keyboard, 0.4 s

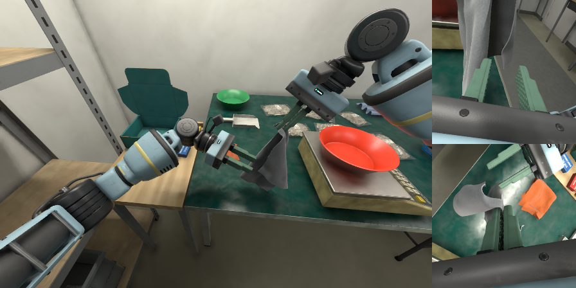R 169 232 321, -45 89 3, -68 -36 64, 3. L 98 349 301, 89 24 -40, -41 1 -91, 34. Base. Head 5 42. Camera 516, 0 67 74, 100 0 0

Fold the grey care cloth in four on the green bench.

R> x3
